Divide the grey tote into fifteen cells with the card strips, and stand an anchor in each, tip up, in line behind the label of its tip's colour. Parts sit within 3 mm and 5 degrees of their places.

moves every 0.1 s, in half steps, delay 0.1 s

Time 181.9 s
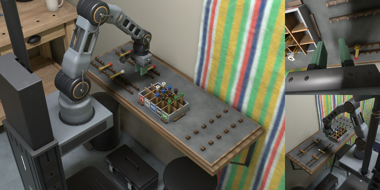C541 R503775620501600499434501575028e459670574

R437522573
R439522573
R437522575
R442522569
R450524558
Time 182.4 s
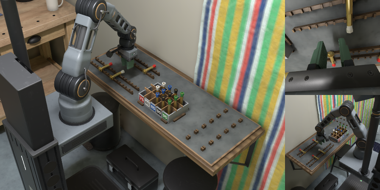C541 R487780638501600500434501575028e456673583

R467520539
R485510520
hold
hold
hold
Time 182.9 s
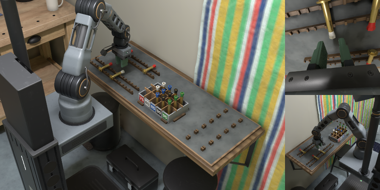C541 R481784645501600500434500575028e455676590

hold
R508532503500500500497
R513562508
R511572508
R504562503
R500536498
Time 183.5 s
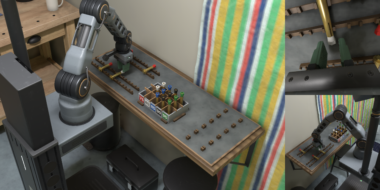C541 R483796646500600500434501575026e459684597

R500510500500500500497
R500500500
R500500500500500500497
hold
R500498500500500500497
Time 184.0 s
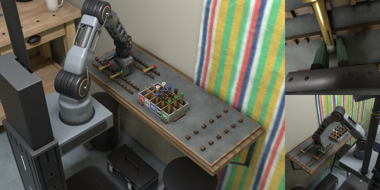C541 R483799646500600500434501575019e459684598

hold
R500500500500500500497
hold
R500498500
R498484498500500500496
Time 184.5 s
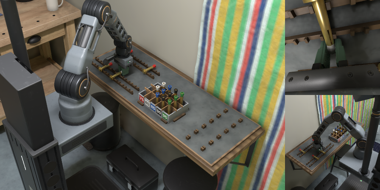C541 R483799646500600500434501575015e459684598

R495466495502500500509
R481446483
R465436470
R450444457
R444462450
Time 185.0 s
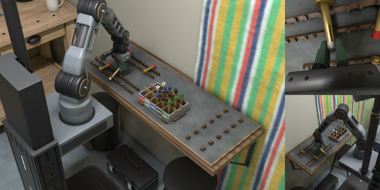C541 R478787641501600501434500575016e452674587

R445480452
R452494458498500502500
R470502473
R484504487
R495504495
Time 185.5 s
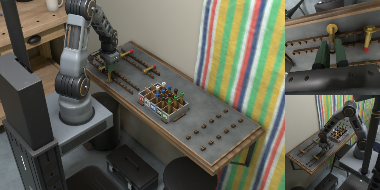C541 R466783631500600500434500575016e447669580

hold
hold
R500468500500500500504
R504432499
R521418485
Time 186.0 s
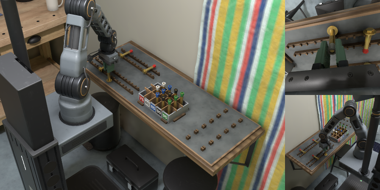C541 R465781631500600500434500575016e446668578

R542428468
R563454454
R572480443
R579494440498500500500
R582498437
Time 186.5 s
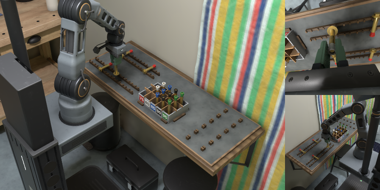C541 R480765619500600500434500575015e445664563

R582498435498500500500
R580498436
R580498436498500500500
R582500435
R578500432498500500500
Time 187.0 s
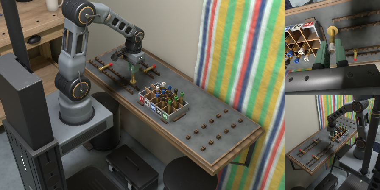C541 R499765604499600499434500575015e449664560

R574500431
R564500436
R552500444
R532500467500500500500
hold
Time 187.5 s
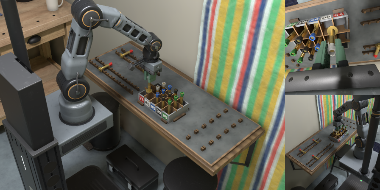C541 R518764585499600499434500575015e456666558

hold
hold
R500522498
R502546498500500498500
R502562500
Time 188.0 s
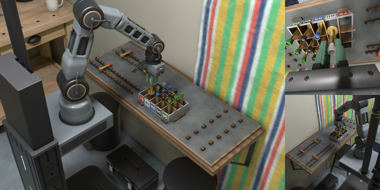C541 R519768585499600498434501575015e459667559

R500568500
R498556500
R500534500
R500514500
hold
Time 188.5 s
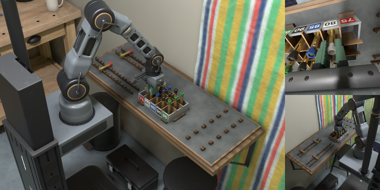C541 R519782585500600499434501575015e467670563

hold
R498502500500500500510
R498502500500500500508
hold
hold
hold
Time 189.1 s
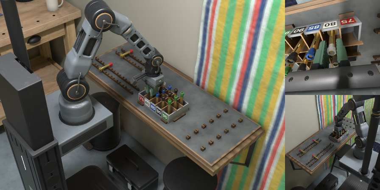C541 R519782585500600499434501575023e467670563

hold
R502480500
R502446502
R502434523
R505454558
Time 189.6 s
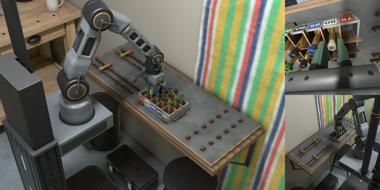C541 R519777585500600499434501575023e463668561

R508482586
R506504598
R506516598500500500503
R507522601502500498500
R507522601502500498505
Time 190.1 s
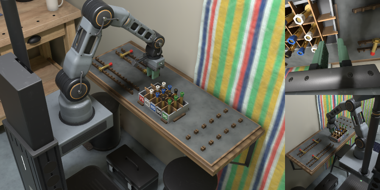C541 R521772609500600498434501575023e467673573

R505522600
R507522603
R507522601
R508522599
R507524601502500498500
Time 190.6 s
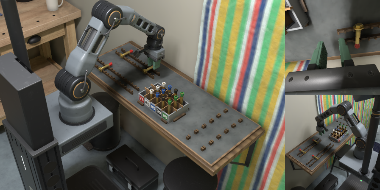C541 R522778637500600499434501575028e473684589

R506526594
R506526582
R505520556
R502510525
hold
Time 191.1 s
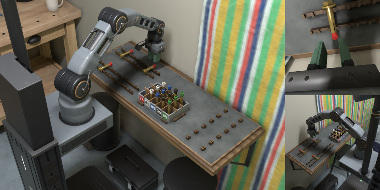C541 R524784658501600499434501575028e476696599

hold
hold
hold
R507530505502500500497
R514560513502500502500
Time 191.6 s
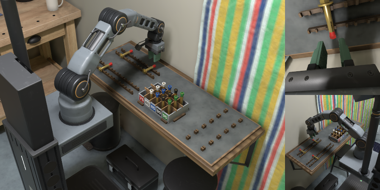C541 R524784658501600500434501575028e476696599

R512574510
R504562503
R500534500500498498497
hold
R500502500500500500500
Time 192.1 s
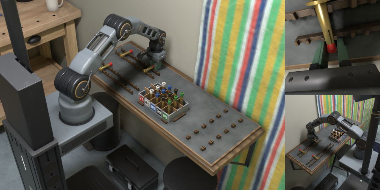C541 R526799659500600500434500575022e480706603

R498500500500500500497
hold
R500498500500500500497
hold
R500500500500500500497
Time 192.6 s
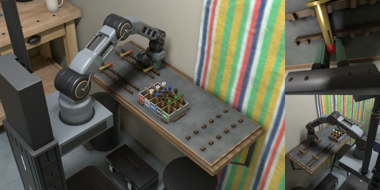C541 R526798659500600500434500575016e480706604

hold
R500498500
R498484498500500500496
R495468495500500500509
R481450483
R467440470
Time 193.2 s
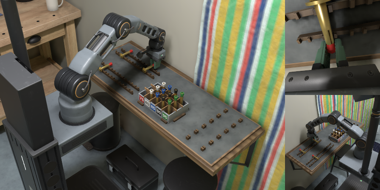C541 R525794658500600500434500575015e478700601

R454446460
R447464455
R449482455
R458494460
R472500473
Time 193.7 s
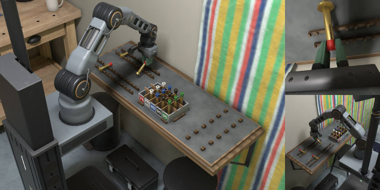C541 R512784647501600500434500575016e469685593

R482506485
hold
hold
hold
R500464498500500500504
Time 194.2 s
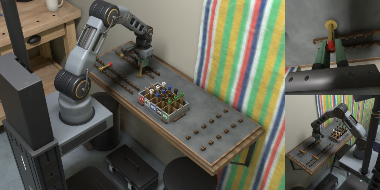C541 R509784645500600500434500575016e468683592

R503426492
R514416464503500496500
R525436433505500493500
R535458413510502488500
R539476401513500486500
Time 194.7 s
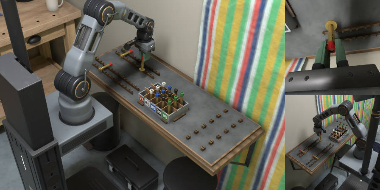C541 R513768634504600503434500575015e462673577

R545488400510500488500
R552494405506500491500
R557496416503500494500
R552498434
R533500463
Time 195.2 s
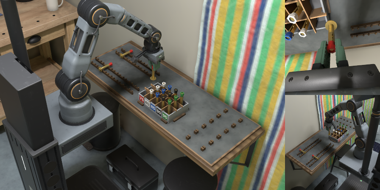C541 R524765611513599511434500575015e461669567

hold
R502500500
hold
R500504500
R500520500
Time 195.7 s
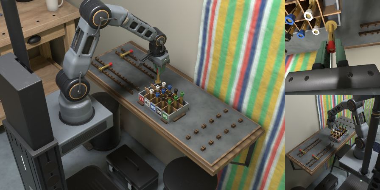C541 R529765606513599510434501575015e463669565

R500542502502502498500
R500560502
R500568500
R500554498
R500534498
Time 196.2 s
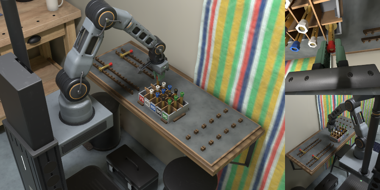C541 R529779607514598511435501576015e470673570

R500514500
hold
hold
R500500500500500500510
R500500500500500500508
hold
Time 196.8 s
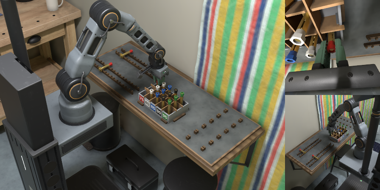C541 R529782607514598511435501576015e471674570

hold
R500494500
R500466502
R496436510
R484440536
